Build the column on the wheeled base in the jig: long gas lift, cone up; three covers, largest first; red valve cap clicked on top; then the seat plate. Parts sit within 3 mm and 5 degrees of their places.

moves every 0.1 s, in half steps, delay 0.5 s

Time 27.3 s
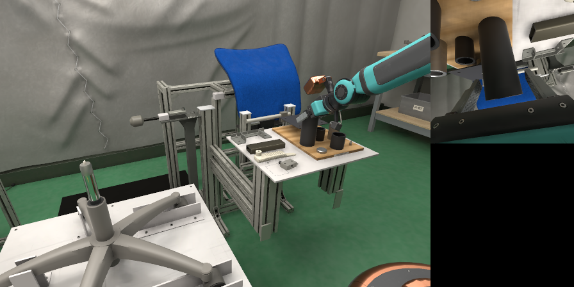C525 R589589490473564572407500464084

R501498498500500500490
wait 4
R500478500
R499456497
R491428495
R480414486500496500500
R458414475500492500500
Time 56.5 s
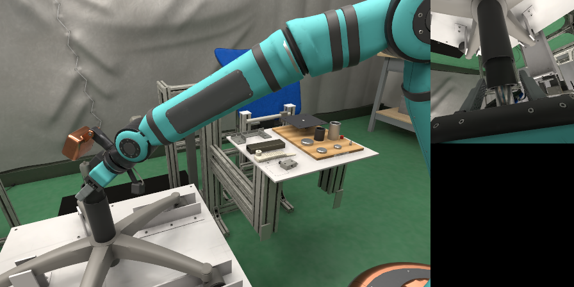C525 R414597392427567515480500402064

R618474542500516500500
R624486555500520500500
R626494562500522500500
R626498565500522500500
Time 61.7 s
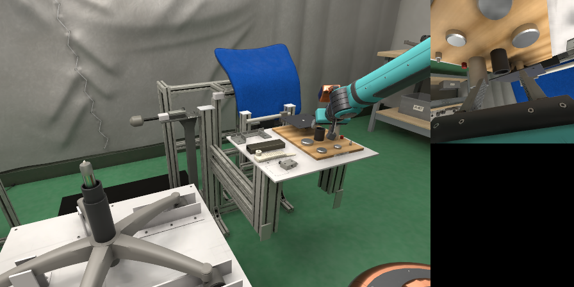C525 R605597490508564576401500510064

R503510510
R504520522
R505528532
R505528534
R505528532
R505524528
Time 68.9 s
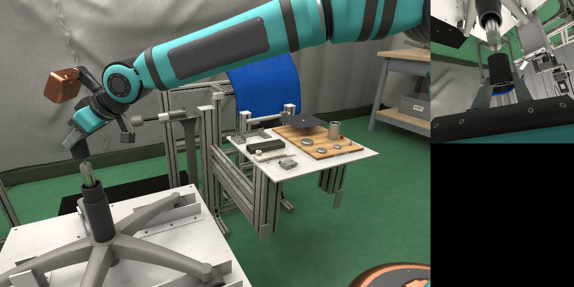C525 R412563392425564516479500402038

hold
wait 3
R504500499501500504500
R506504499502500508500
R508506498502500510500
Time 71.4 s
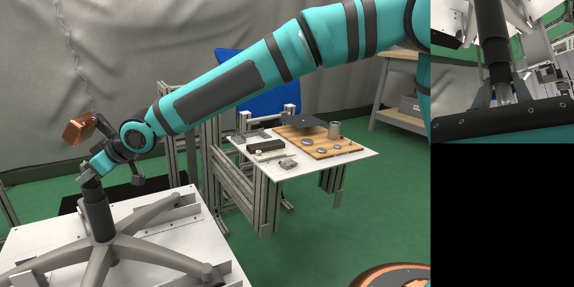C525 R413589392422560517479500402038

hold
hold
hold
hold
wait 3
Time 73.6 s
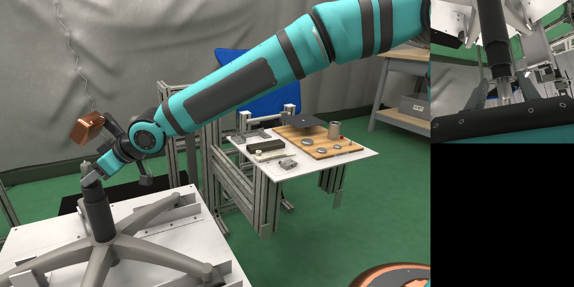C525 R421584390421559517479501402055

R620488548500490500500
R624490553500490500500
R625490555502490498500
R626490557502490498500
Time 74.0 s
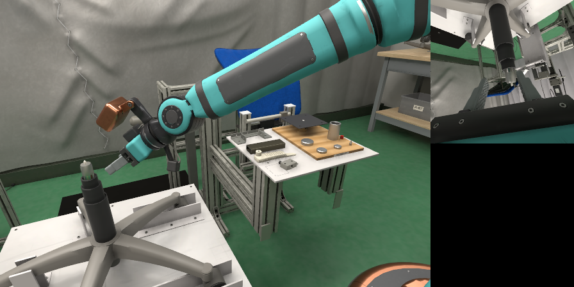C525 R439578393421559514483501401055

R625492557502492498500
R626492556500492498500
R625492556500494498500
R626492557500494498500
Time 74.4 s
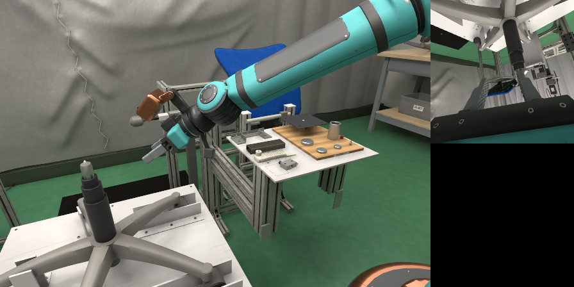C525 R460577402420560509489501401055

R626492557500496498500
R627492558500496498500
R627492557502496498500
R626492557
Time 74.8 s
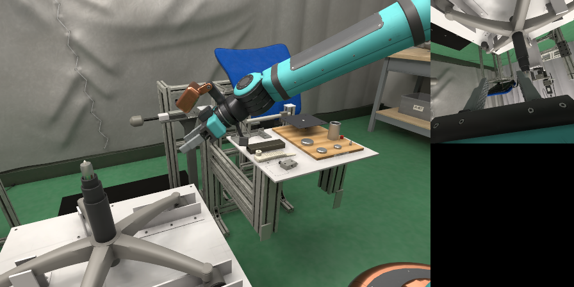C525 R482575412420560505494501400055

R626492558
R625492559500500496500
R627492559
R627492559
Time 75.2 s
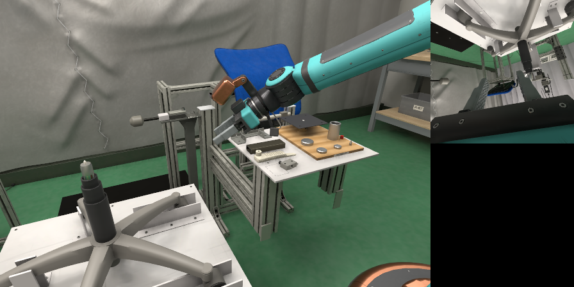C525 R503574422420560503497501400055

R627492559500502496500
R625494559500504496500
R625494559
R626494558500506496500
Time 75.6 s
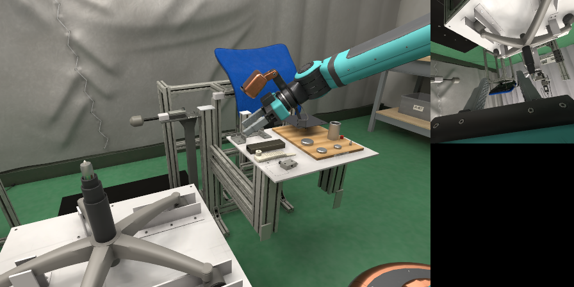C525 R525573432421561503498502400055

R626494560
R626492561500508496500
R625494562
R626494561500508496500
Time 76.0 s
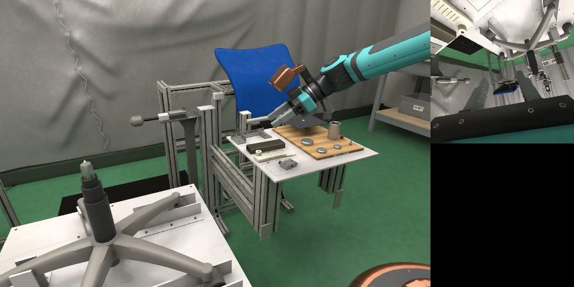C525 R547572443421561504497502400055

R626494562
R627492560500508496500
R628494561498508498500
R626494558498508498500
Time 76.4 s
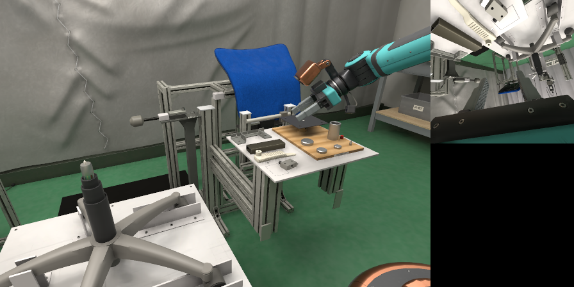C525 R569570453422562506493502400055

R625494561498506496500
R626494559500506496500
R627492560499506496500
R627496559
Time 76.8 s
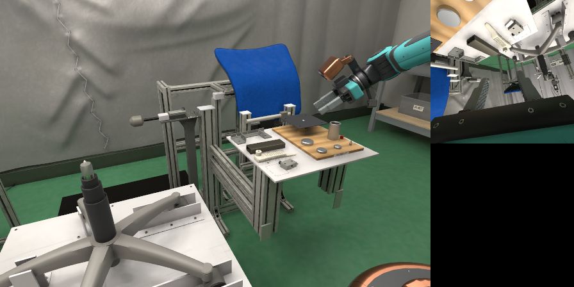C525 R591569464422562510489502401055

R626498560497504496500
R619514563497504496500
R611534566
R587564561
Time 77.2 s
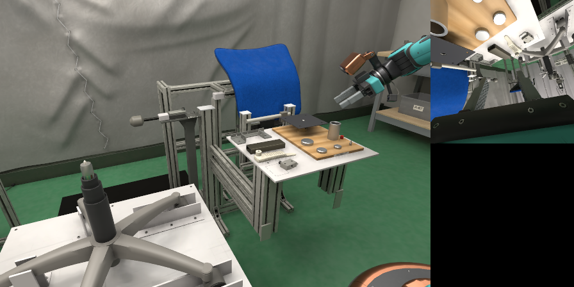C525 R612568474423563512486501401055

R558590553
R523608541
R495614531
R477612520
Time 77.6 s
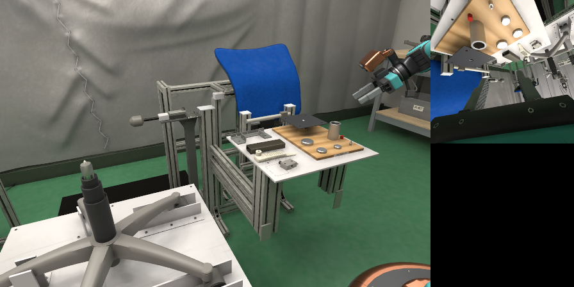C525 R633570485424563513484501401055

R468604513
R469586507
R474564504
R484538501
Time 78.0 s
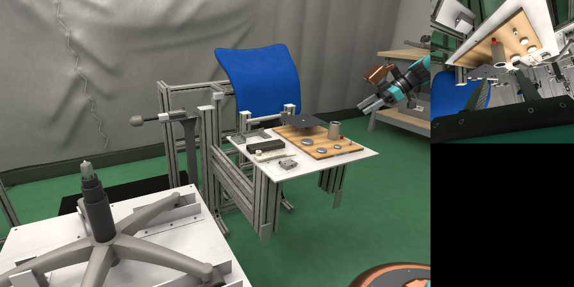C525 R640587493424564513484500401055

R492516499
hold
hold
hold
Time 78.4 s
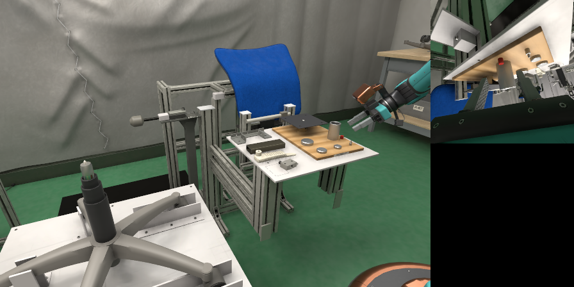C525 R635603495424564513483500401055

hold
R498498498
R495498497
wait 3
R492506499500500500475
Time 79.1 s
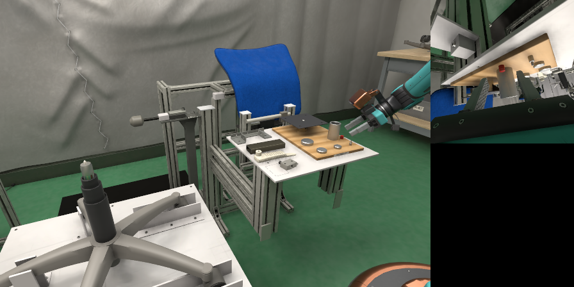C525 R634606495424564513483500401055

R484514503
R476520504
R474522504
R474520502
R476516502
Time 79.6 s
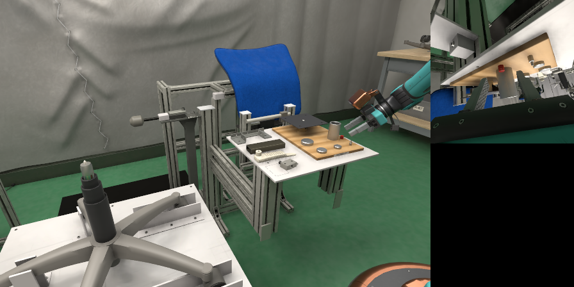C525 R634606495424564513483500401055

R484508501
hold
hold
hold
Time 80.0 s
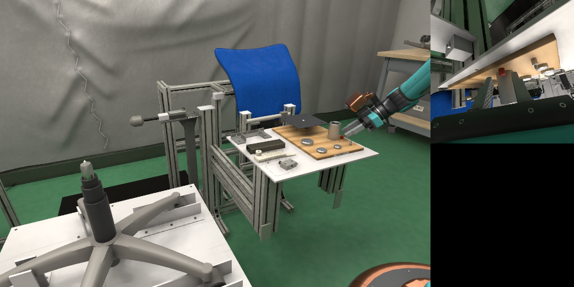C525 R630610496424564513483500401030

R500498498500500500471
hold
hold
hold
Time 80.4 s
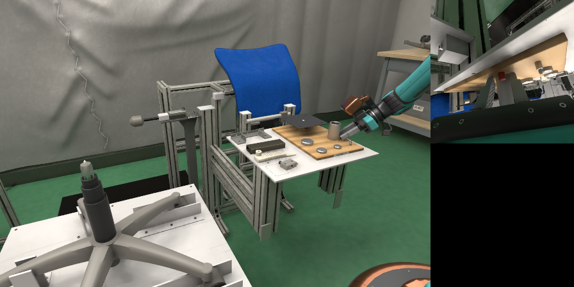C525 R627612497424564513483500401030

hold
hold
R500478498
R498456498
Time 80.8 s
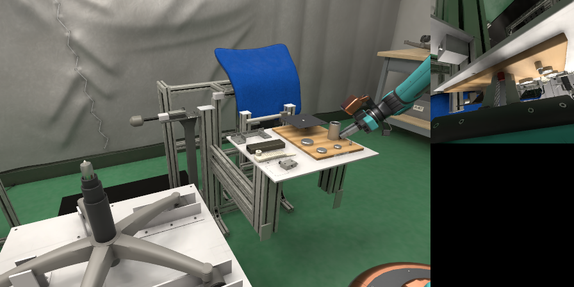C525 R627612497424564513483500401012

R497426496
R495410497
R493402495
R489400494
R484400491
R480400487
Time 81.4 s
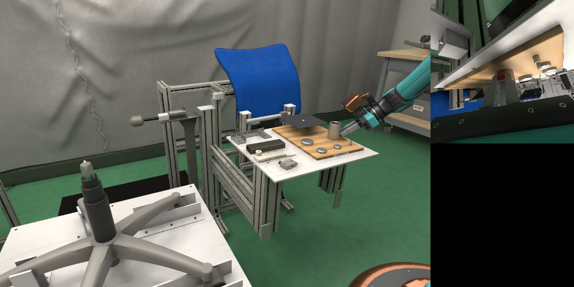C525 R627606497424564513483500401012

R473400484
R462404480
R444406471
R424412460500498500500
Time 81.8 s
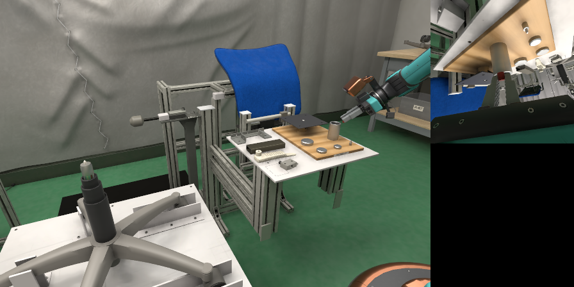C525 R626589496424564513483500401012

R404430449500496500500
R389454442
R381476438500494502500
R377488436500494502500
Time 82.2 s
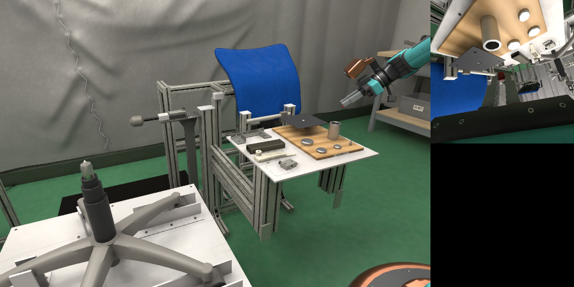C525 R620572493424564513483500401012

R377494435500494502500
R378494436500494502500
R377494435500494502500
R377494436500494502500
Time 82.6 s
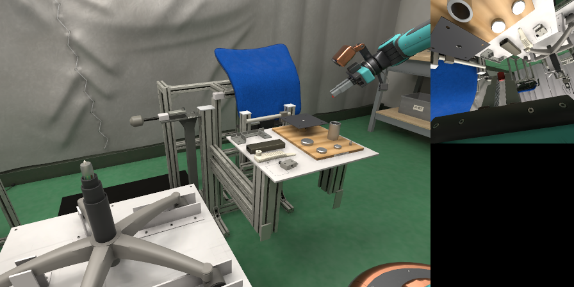C525 R602563484425565511485500401012

R376496437500494500500
R379496436500494500500
R377496435500494502500
R378496436500494502500
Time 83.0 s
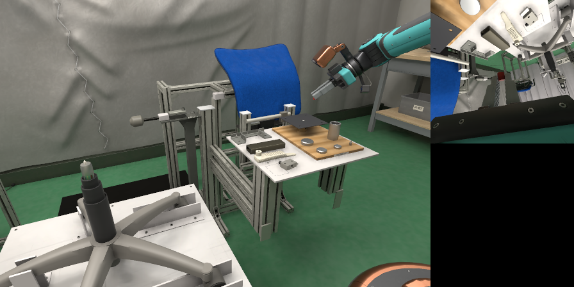C525 R580562473424564509489500401012

R377496435
R377496436500496502500
R378494435500496502500
R378494437500496502500
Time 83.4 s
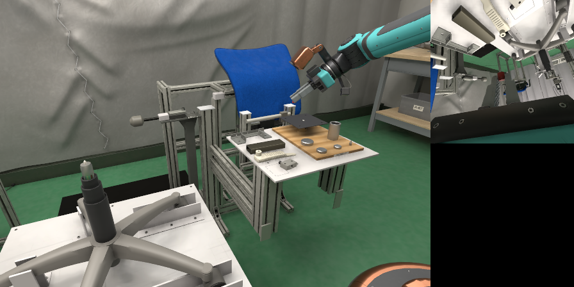C525 R559562462424565506492500400012

R379496438500496500500
R377496438
R377496439
R377494437
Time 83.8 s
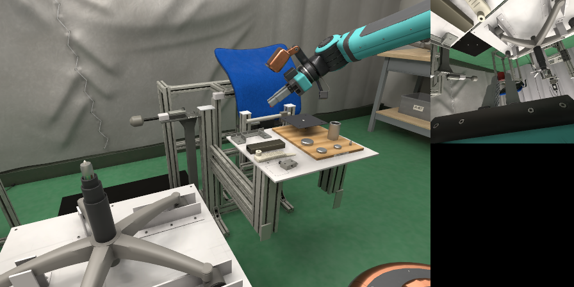C525 R537561451424564504495500400012

R378496439
R378496438
R378494438
R378496438500502502500
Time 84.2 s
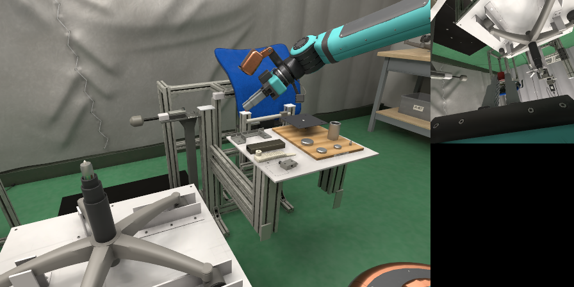C525 R516560441424565503496500400012

R378494439500504502500
R377496439500504502500
R379494440500504502500
R379494441500504502500
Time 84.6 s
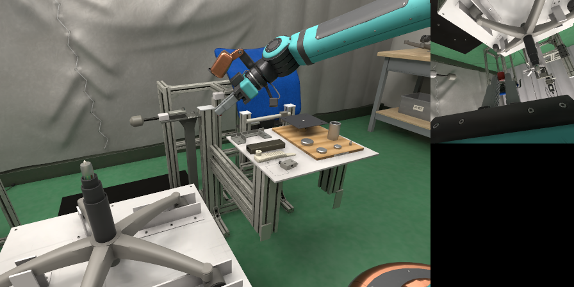C525 R494560430424565503496500400012

R378494439500506502500
R378494440500506502500
R377496439500508502500
R378494441500508502500
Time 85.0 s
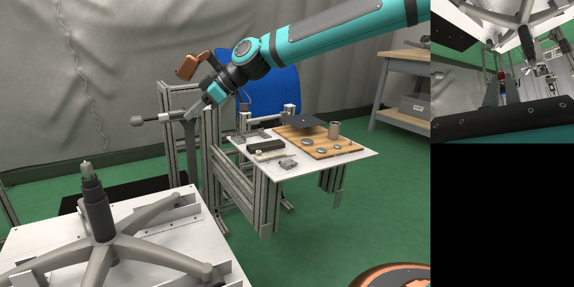C525 R473559420424565505494500400012

R379496440500508502500
R380498439500508502500
R382504440500510502500
R385514441500510502500
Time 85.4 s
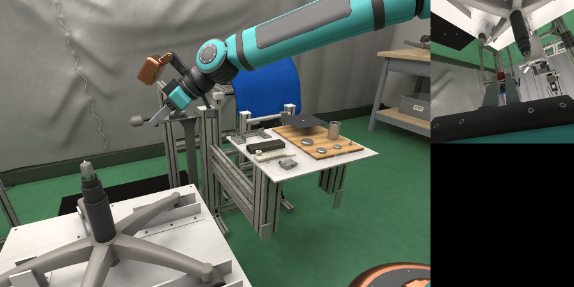C525 R451559409424565508490500400012

R399530449500508502500
R420546459500506502500
R451550475500504502500
R479544488
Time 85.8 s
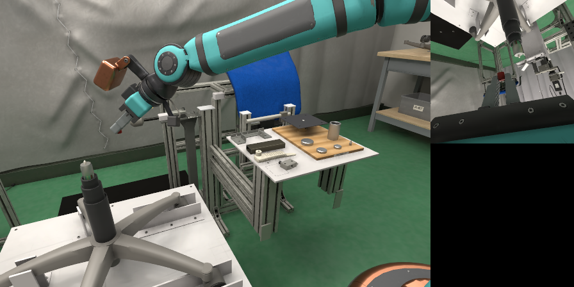C525 R430559399425565512485500401012

R497528495
hold
hold
hold
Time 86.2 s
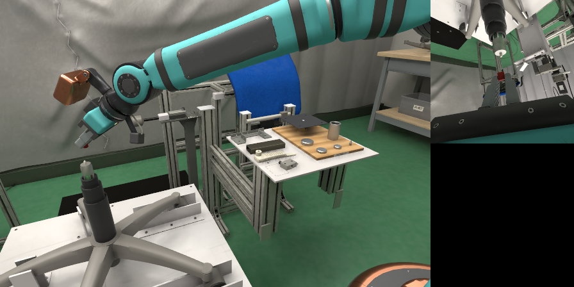C525 R414567392425564515480500402012

R502496500
hold
hold
R504496501
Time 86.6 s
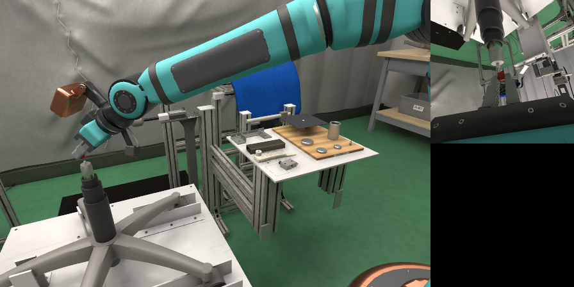C525 R413571391425564516480500402012

hold
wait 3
R504500499
R504506501
R504512501
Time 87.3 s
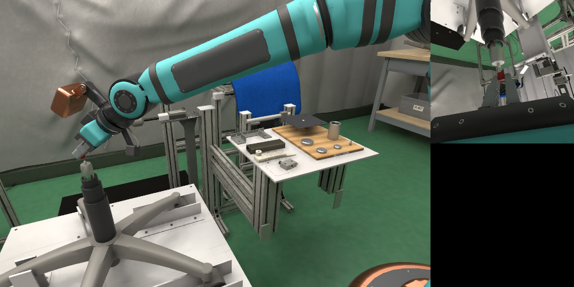C525 R414570391425564516480500402012

R504514499
R502514500
R502512498
R502510500
R504508499
R504508499
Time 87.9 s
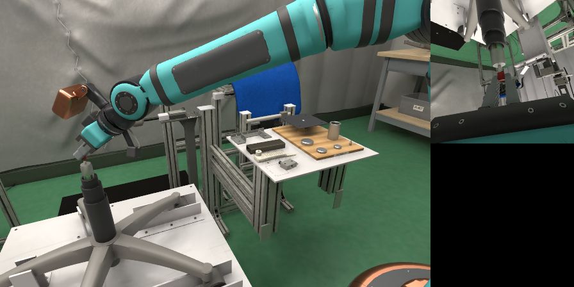C525 R414572392425564516480500402012

R502510500
hold
hold
R502504498
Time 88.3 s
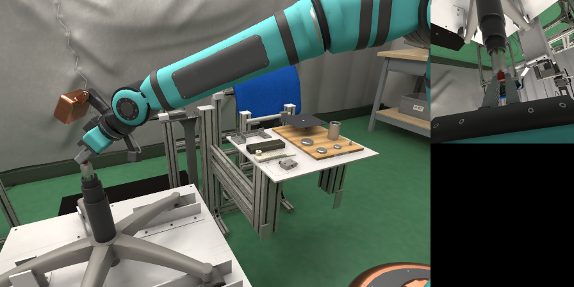C525 R414575392425564516480500402012

R502502498
R502498500
R502496500
R502494500
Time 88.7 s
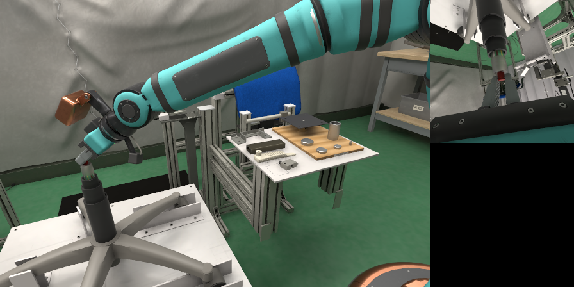C525 R414575392424563516480500402012

hold
hold
hold
R502494500500500500515
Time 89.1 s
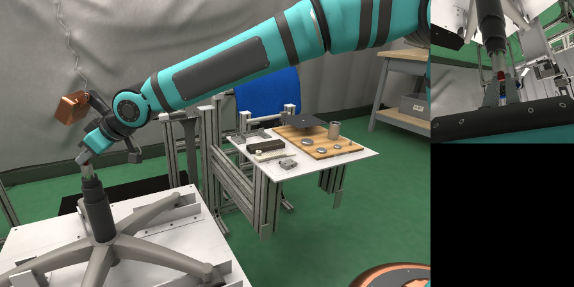C525 R414575392425564516480500402012

hold
hold
hold
hold
hold
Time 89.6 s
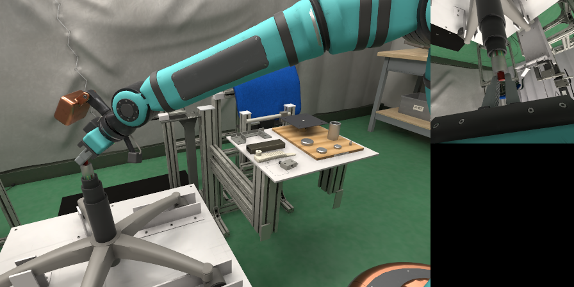C525 R414575392425564515480500402013

R515482495
R529468494
R555454499498500498500
R574452512493500497500
R592466530487500497500
R605482546483500495500
